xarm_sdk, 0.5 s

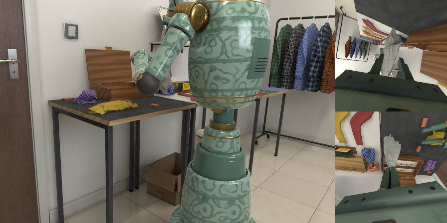R 465 -91 1177, 27 -1 -96, -30 95 -9, 3. L 413 54 985, 35 -86 -38, 93 38 0, 40. Base. Camera -597 1108 1094, 64 -74 -22, -75 -66 4
right.set_servo_cartesian([465.1, -91.4, 1177.0, -174.7, 14.7, -161.2])
right.set_gripper_position(25)
left.set_servo_cartesian([412.9, 53.8, 984.9, -179.3, 68.0, 112.7])
left.set_gripper_position(307)
base.move(0.0, 0.0, 0.0)

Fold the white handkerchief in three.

right.set_servo_cartesian([469.0, -91.3, 1178.0, -177.6, 15.1, -177.1])
right.set_gripper_position(0)
left.set_servo_cartesian([411.7, 47.9, 985.5, -179.7, 68.5, 116.3])
base.move(0.0, -0.1, 0.0)
